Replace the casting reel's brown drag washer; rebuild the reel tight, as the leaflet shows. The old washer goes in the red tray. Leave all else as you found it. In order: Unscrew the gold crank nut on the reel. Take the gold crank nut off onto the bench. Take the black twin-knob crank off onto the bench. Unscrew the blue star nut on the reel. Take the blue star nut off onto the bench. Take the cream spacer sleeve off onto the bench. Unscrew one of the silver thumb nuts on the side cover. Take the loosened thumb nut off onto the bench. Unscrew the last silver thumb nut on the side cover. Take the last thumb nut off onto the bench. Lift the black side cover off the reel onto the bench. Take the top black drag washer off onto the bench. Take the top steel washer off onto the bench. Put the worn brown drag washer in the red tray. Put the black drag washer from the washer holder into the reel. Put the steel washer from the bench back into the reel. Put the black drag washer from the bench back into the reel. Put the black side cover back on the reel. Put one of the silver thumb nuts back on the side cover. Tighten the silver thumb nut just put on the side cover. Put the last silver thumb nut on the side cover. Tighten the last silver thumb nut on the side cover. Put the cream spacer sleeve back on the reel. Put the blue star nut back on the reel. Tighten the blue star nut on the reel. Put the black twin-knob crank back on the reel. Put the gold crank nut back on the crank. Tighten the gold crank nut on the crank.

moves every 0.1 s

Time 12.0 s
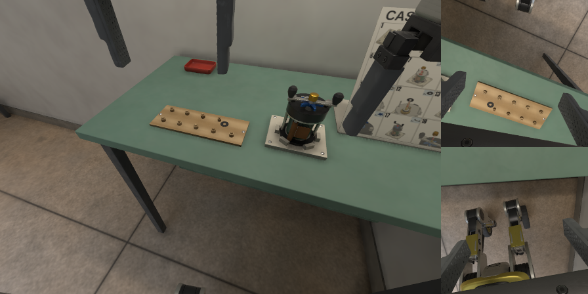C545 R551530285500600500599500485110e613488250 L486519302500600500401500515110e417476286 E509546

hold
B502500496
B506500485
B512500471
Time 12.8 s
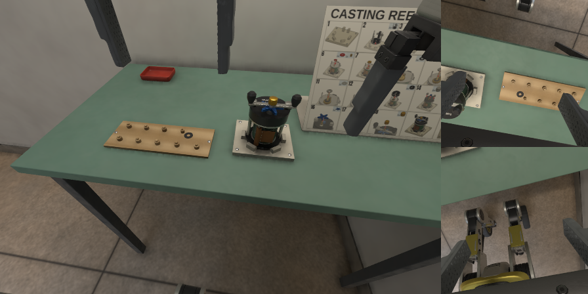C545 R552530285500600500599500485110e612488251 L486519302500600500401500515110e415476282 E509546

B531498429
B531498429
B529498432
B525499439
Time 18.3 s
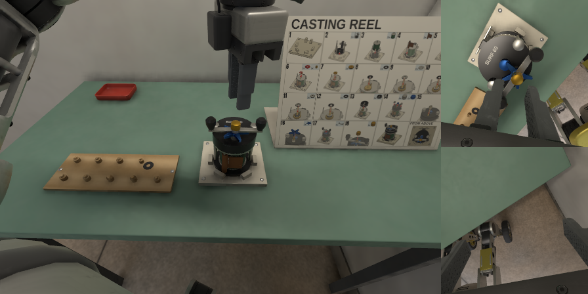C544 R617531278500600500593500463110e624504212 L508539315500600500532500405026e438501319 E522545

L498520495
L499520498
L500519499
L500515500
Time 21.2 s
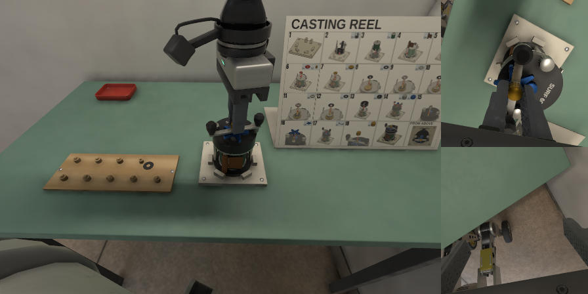C544 R617531278500600500593500463110e624504211 L507550314501600500469500595016e435490314 E522545

L499500500500443500500
L499500500499443500500e502486492
L500500500499443500500
L500500500500443500500
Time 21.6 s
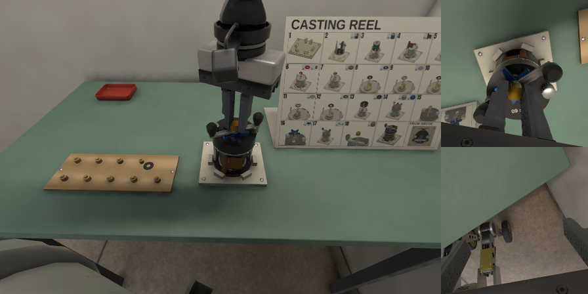C544 R616531278500600500593500463110e624504212 L507550314500600500408500538016e436485311 E522545

L500500500500444500500e504486490
L500500500500444500500
L500500500500443500500e505484488
L500500500500443500500
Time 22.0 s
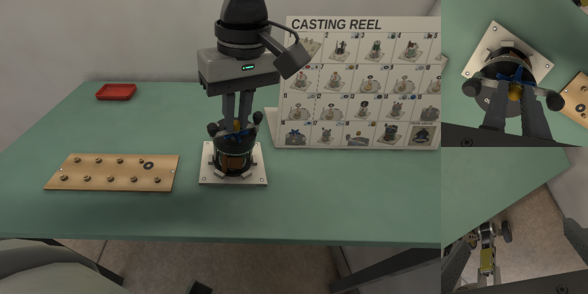C544 R617531278500600500593500463110e624504212 L507550314500600500411500455016e437478306 E522545

L500500500500443500500
L500500500500443500500e503492493
L500500500500456500510
L500500500500479500500
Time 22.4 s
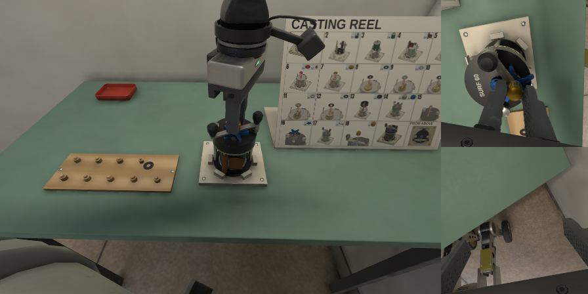C544 R617531278500600500593500463110e624504212 L507550314500600500462500408026e439474302 E522545

hold
hold
L500500500500514500500
L500500500500537500500
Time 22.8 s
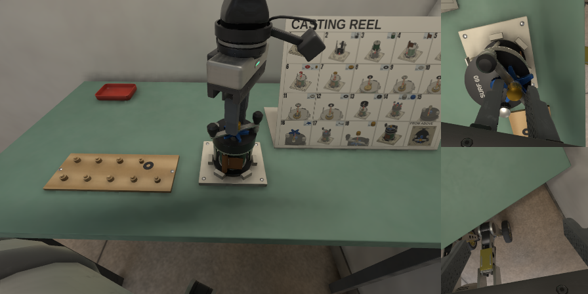C544 R617531278500600500593500463110e624504212 L507550314500600500456500410026e439475303 E522545

L500500500500553500500e494515512
L500500500500557500500
L500500500500558500500e496515511
L500500500500558500500
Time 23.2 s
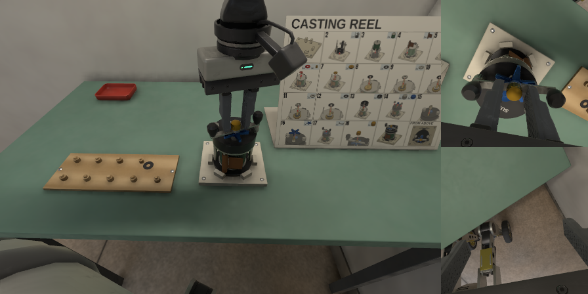C544 R617531278500600500593500463110e624504212 L507550314500600500401500483026e436481308 E522545

L500500500500558500500
L500500500500558500500e498513509
L500500500500558500500
L500500500500558500500
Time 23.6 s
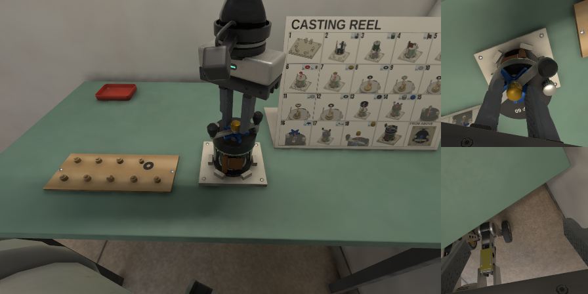C544 R616531278500600500593500463110e624504212 L507550314501600500424500565026e435488312 E522545

L500501500500558501500e500512507
L500500500500558500500
L501500500500558500500e500510505
L500501500500558500500
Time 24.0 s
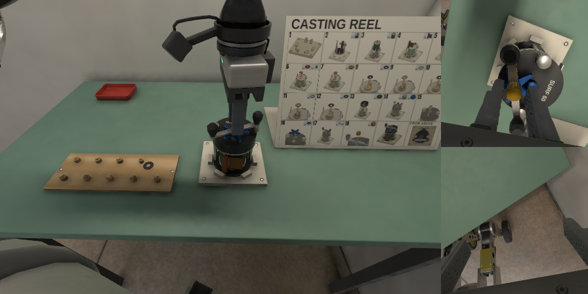C544 R617531278500600500593500463110e624504212 L507550314500600500502500600026e435493315 E522545

L500500500501558500500
L500500500501558500500e500510505
L500500500500558500500
L500500500500558500500
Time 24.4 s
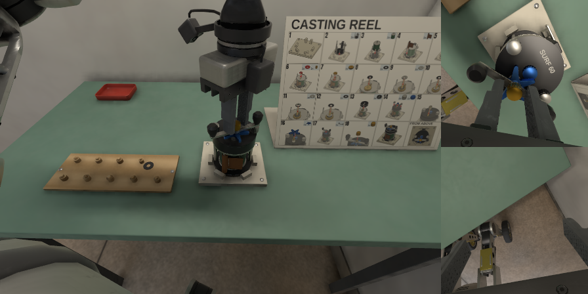C544 R616531278500600500593500463110e624504212 L507550314500600500578500562026e435499318 E522545

L500500500500558500500e501510504
L500500500500558500500
L500500500500559500500e501508503
L500500500500559500500
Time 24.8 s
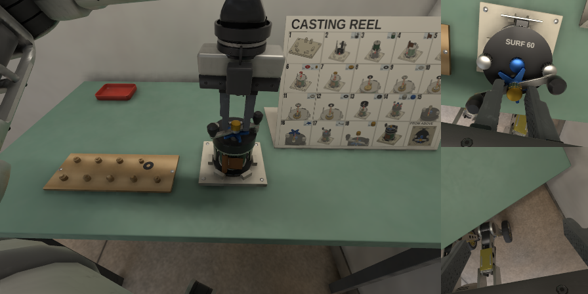C544 R617531278500600500593500463110e624504212 L507550314500600500598500479026e436503319 E522545

L500500500501558500500
L500500500501558500500e502508503
L500500500500558500500
L500500500500558500500e502507502
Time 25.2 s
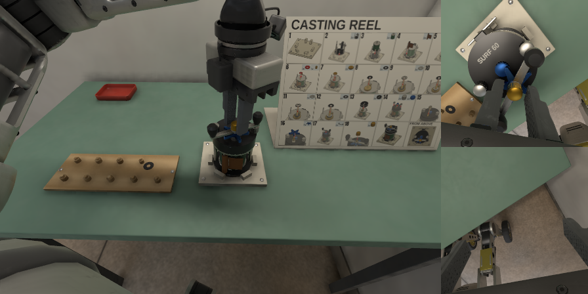C544 R617531278500600500593500463110e624504212 L507550314500600500546500411026e436507321 E522545

L500501500500545500500
L500500500500522500500
L500500500
hold
hold
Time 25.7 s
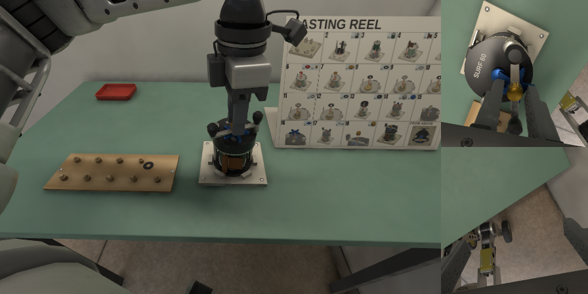C544 R617531278500600500593500463110e624504212 L507550314500600500518500402026e437509321 E522545

L500500500500500500474
hold
hold
hold
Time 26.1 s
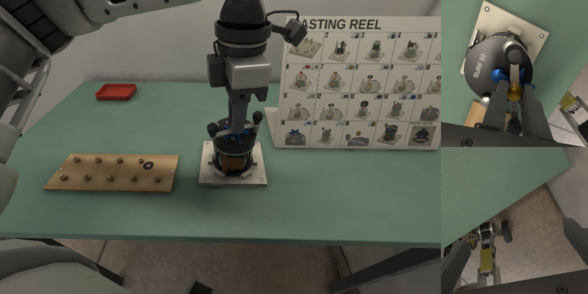C544 R617531278500600500593500463110e624504212 L507550314500600500518500402016e437509321 E522545

L500500500500487500500
L500500500500463500500
L500500500500448500500e498491497
L500500500500443500500
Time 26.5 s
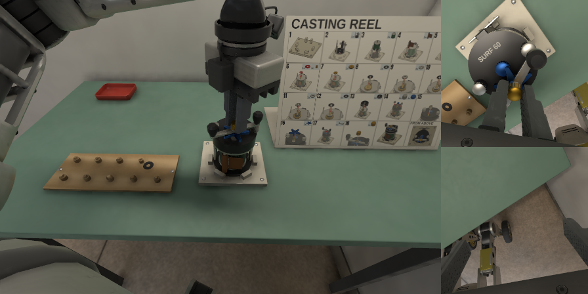C544 R617531278500600500593500463110e624504212 L507550314500600500568500427016e436507321 E522545

L499500500500442500500e497491497
L499500500500443500500
L499500500500443500500e498489496
L500500500500442500500
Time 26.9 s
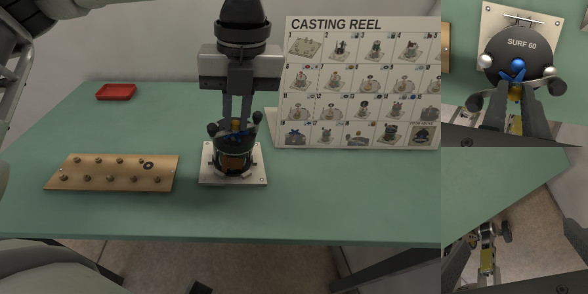C544 R616531278500600500593500463110e624504212 L507550314500600500600500505016e435503319 E522545

L500500500500442500500
L500500500500443500500e499489496
L500500500500443500500
L500500499500443500500e498487494
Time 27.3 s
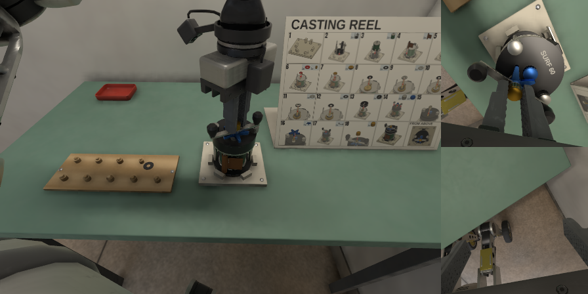C544 R617531278500600500593500463110e624504212 L507550314500600500561500579016e435498318 E522545

L500500499500442500500
L500500499500442500500
L500500500500443500500e499488494
L500500500500443500500
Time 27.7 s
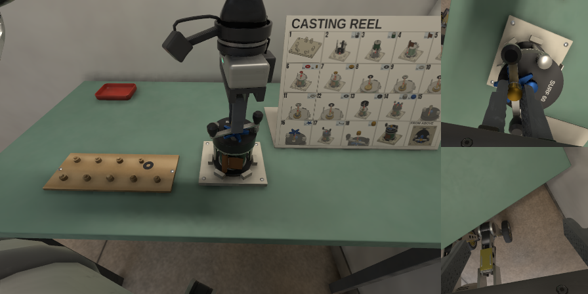C544 R617531278500600500593500463110e624504212 L507550314500600500479500598016e435493315 E522545

L500500499500442500500
L500500499500442500500e500487493
L500500500500443500500
L500500500500443500500e501486492
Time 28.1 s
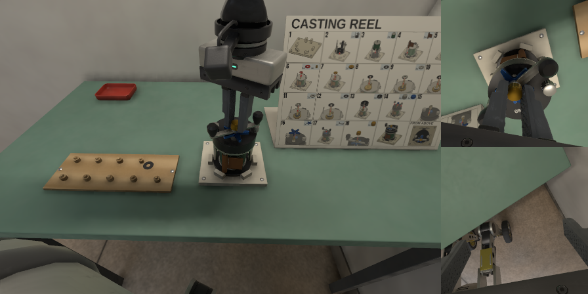C544 R616531278500600500593500463110e624504212 L507550314500600500411500547016e435488312 E522545

L500500500500443500500
L500500500500443500500e503485490
L500500500500442500500
L500500500500442500500e504484489
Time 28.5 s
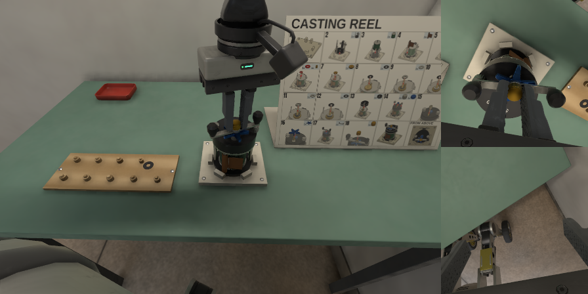C544 R617531278500600500593500463110e624504212 L507550314500600500407500462016e437482308 E522545

L500500500500443500500
L500500500500443500500
L500500500500456500510e505487489
L500500500500478500500
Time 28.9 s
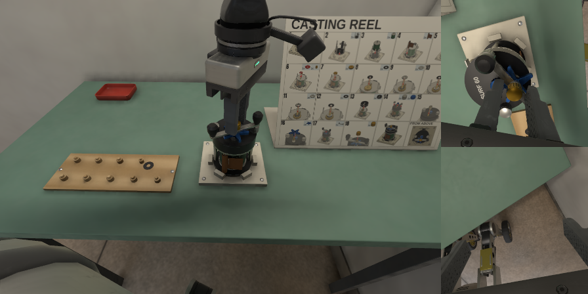C544 R617531278500600500593500463110e624504212 L507550314500600500455500411026e438475303 E522545

hold
hold
L500500500500514500500
L500500500500537500500
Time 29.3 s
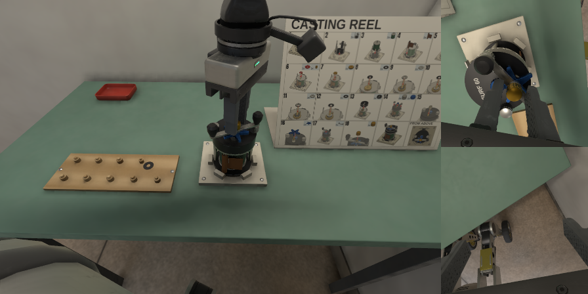C544 R617531278500600500593500463110e624504212 L507550314500600500443500418026e438476304 E522545

L500500500500553500500e495515512
L500500501500558500500
L500500500501558500500e496515511
L500500500500558500500
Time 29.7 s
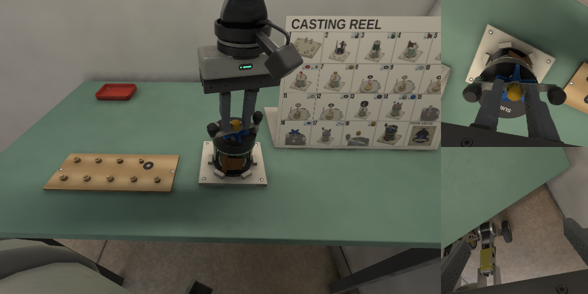C544 R617531278500600500593500463110e624504211 L507550314500600501400500490026e436482309 E522545

L500500500500558500500e498513509
L500500500500558500500
L500500500500558500500
L500500500500558500500e499512507
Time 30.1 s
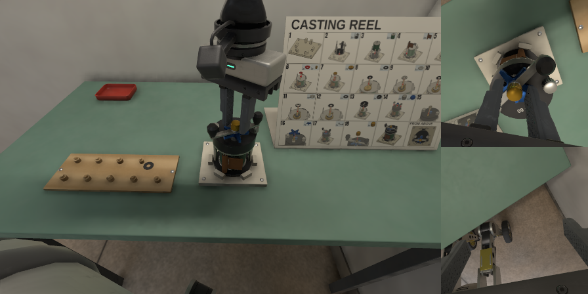C544 R617531278500600500593500463110e624504211 L507550314500600500429500570026e435489313 E522545

L500500500500558500500
L500500500500558500500
L500501500500558500500e500511505
L500500500501558500500
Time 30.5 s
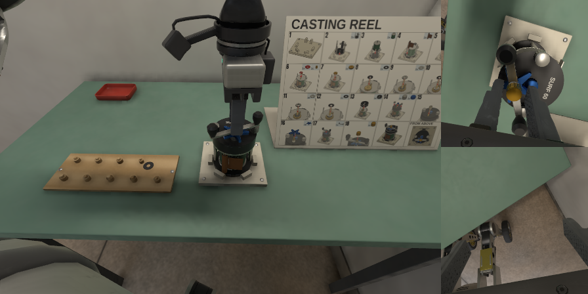C544 R617531278500600500593500463110e624504211 L507550314501600500509500600026e435494316 E522545

L500500500501558500500
L500500500500558500500e501510505
L500500500500558500500
L501500500500558500500
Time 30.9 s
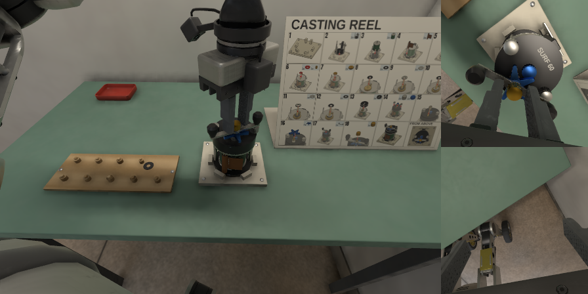C544 R616531278500600500593500463110e624504212 L507550314501600500582500557026e435499318 E522545

L500501500500558500500e502508503
L500500500501558500500
L500499499501558500500
L500500500500558500500
